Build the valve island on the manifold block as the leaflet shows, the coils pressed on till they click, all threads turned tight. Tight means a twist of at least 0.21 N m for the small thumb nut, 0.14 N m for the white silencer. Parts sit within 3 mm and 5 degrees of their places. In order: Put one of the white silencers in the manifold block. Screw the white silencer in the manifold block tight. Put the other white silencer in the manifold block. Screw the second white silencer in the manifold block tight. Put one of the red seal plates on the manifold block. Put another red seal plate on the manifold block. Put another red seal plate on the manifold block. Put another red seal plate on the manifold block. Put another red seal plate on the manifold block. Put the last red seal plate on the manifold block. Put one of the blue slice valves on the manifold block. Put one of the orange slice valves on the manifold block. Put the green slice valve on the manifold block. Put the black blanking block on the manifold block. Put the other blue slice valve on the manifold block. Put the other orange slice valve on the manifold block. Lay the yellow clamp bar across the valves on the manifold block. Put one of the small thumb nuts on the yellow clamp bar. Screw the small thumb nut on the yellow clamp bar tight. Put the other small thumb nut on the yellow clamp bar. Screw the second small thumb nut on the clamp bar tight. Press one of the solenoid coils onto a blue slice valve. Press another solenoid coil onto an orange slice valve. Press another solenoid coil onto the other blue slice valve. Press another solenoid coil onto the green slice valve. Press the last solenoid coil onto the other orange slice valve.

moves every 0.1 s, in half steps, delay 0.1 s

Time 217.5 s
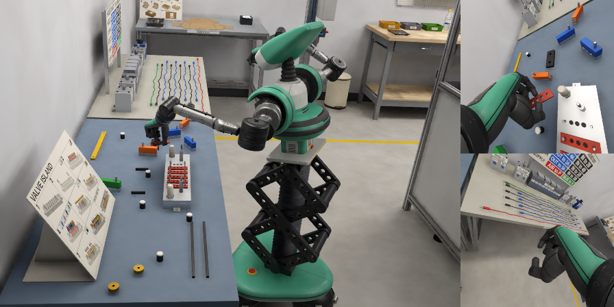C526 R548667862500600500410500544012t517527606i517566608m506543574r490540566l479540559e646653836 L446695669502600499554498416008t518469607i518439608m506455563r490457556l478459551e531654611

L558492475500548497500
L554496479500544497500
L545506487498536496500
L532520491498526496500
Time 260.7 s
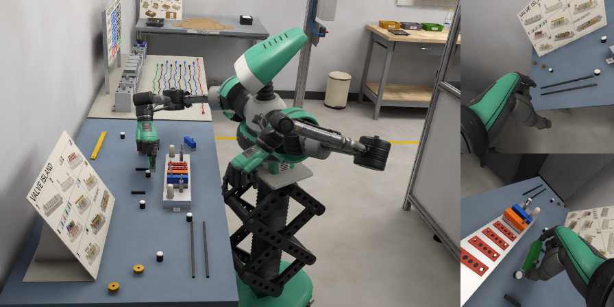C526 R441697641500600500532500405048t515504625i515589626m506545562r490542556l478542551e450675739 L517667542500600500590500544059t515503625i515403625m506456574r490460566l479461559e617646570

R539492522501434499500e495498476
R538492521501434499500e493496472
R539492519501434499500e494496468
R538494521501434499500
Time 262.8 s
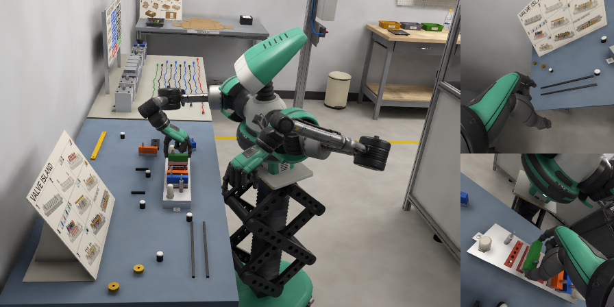C526 R463699653501600502599499510048t515504625i515589626m506545562r490542556l478542551e447668725 L517667542500600500590500544059t515503625i515403625m506456574r490460566l479461559e617646570

R500508500
R500508500
R500508500
R500508500
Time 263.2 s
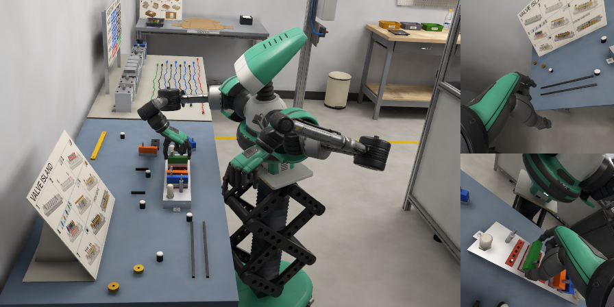C526 R463701653501600502599499511048t515504625i515589626m506545562r490542556l478542551e447669725 L517667542500600500590500544059t515503625i515403625m506456574r490460566l479461559e617646570

R500508500
R501508501
R501508501
R500506500
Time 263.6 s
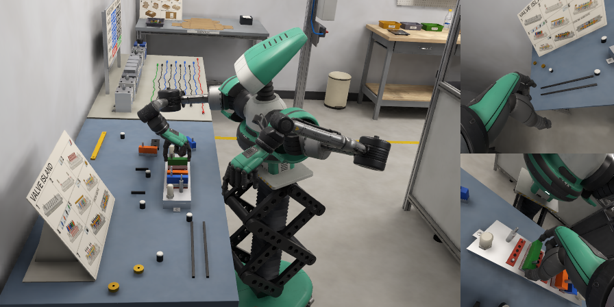C526 R463703653501600503599499510048t515504625i515589626m506545562r490542556l478542551e447670725 L517667542500600500590500544059t515503625i515403625m506456574r490460566l479461559e617646570

hold
hold
hold
R500500500
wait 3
R500498500
hold
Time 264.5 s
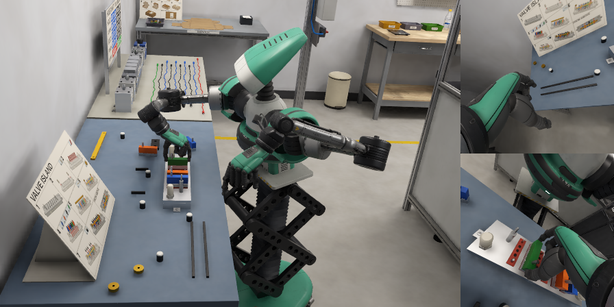C526 R463703653501600502599499510048t516504624i515589626m506545562r490542556l478542551e447670726 L517667542500600500590500544059t515503625i515403625m506456574r490460566l479461559e617646570

hold
R500500500
Rt500518499i502483499r500501500
R500502500t500509500i501492500
R501506499t500500501i499500500r500499500
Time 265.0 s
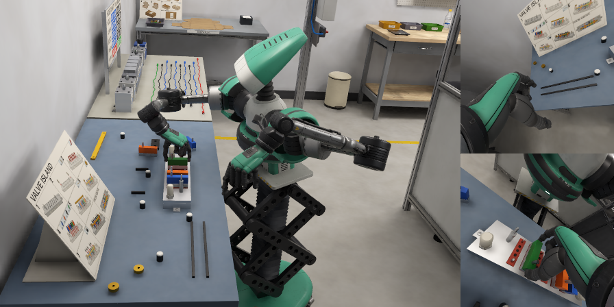C526 R463703653501600502599499510048t515504624i515590626m506545562r490542556l478542551e447670725 L517667542500600500590500544059t515503625i515403625m506456574r490460566l479461559e617646570

Rt500499500i499501500r500499500
Rt500499500i500501500
Rt500498500i500502500
Rt500497500i500503500
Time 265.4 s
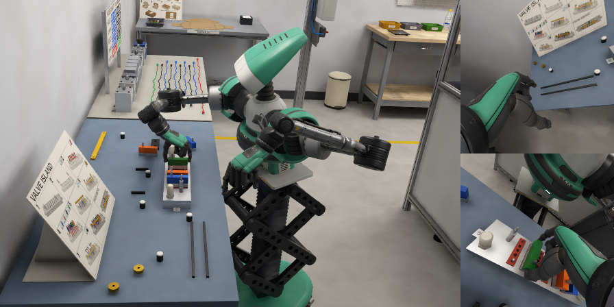C526 R463704652501600502599499510052t516502624i515592625m506545562r490542556l478542551e447670725 L517667542500600500590500544059t515503625i515403625m506456574r490460566l479461559e617646570

Rt500495500i500505500m500499505r500498502l500499501
Rm500499506r500499506l501498505
Rm500500506r500500505l500499504
Rm500500506r500500504l500499503
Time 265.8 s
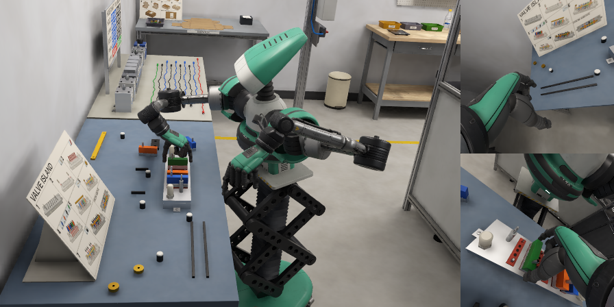C526 R463704652501600502599499511059t516497624i515597625m506544567r490540560l479540554e447670725 L517667542500600500590500544059t515503625i515403625m506456574r490460566l479461559e617646570

Rt499500500m500499505l501498503
Rm500499504r500500502
Rr500500502l501499502
Rr500500502
R500486500r500500502l500501501
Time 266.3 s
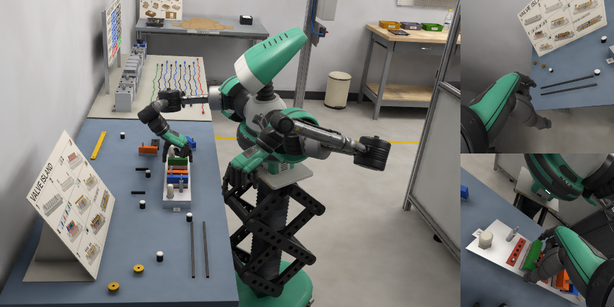C526 R463704652501600502599499511059t515497624i515597625m506543574r490540564l479538558e447670725 L517667542500600500590500544059t515503625i515403625m506456574r490460566l479461559e617646570

R500466500r500500502e497478497
R497454500500502500500l500501501e496462499
R494452497500506500500l500500501e497460500
R484464494500518500500
